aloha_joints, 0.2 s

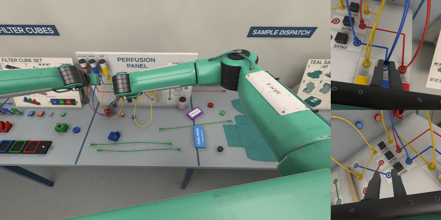R joints 83 8 -101 86 -138 70 -59, 690 79 235, 64 6 -76, 36 85 38, 22. L joints 96 41 -119 93 -134 37 -108, 767 229 255, 70 -13 -70, 18 98 -1, 10. Torso joints 774. Base. Camera 132 -12 759, 62 -10 -78, -17 -99 0
[1.678, 0.715, -2.071, 1.618, -2.347, 0.647, -1.886, 0.09, 1.440, 0.139, -1.763, 1.501, -2.416, 1.223, -1.022, 0.20, 0.774, 0.000, 0.000, 0.000]

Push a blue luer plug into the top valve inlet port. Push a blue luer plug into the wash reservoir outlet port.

[1.667, 0.689, -2.071, 1.565, -2.327, 0.624, -1.906, 0.00, 1.459, 0.160, -1.764, 1.556, -2.393, 1.294, -0.996, 0.20, 0.774, 0.000, 0.000, 0.000]
